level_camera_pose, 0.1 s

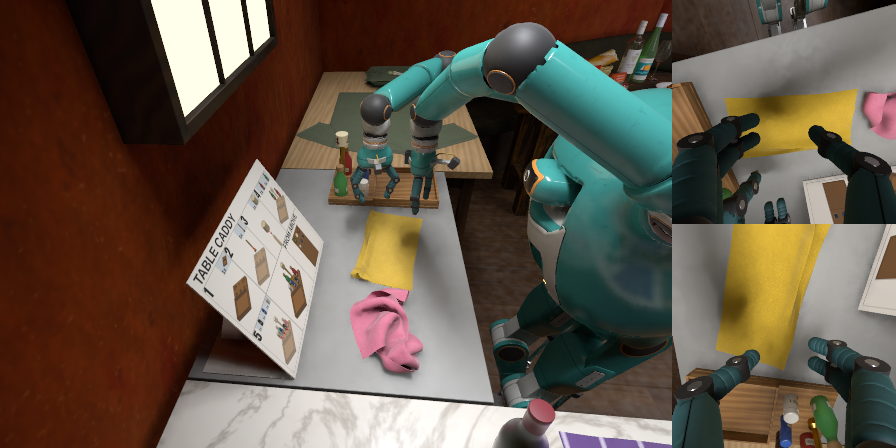R 80 578 877, 1 100 -1, -100 0 -8, 51, tips 0 -35 145, 12 34 146, -12 34 147. L 186 556 810, 0 100 0, -38 0 -93, 52, tips 0 35 146, 12 -34 146, -12 -34 147. Base. Camera 711, -2 61 79, 100 4 0
R520644469501600499400500492051t500500500i500500500m500500500 L547639452500600500462500407052t500500500i500500500m500500500 B500500500

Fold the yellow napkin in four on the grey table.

R519644468501600499400501509052 Lt500499500i500501500
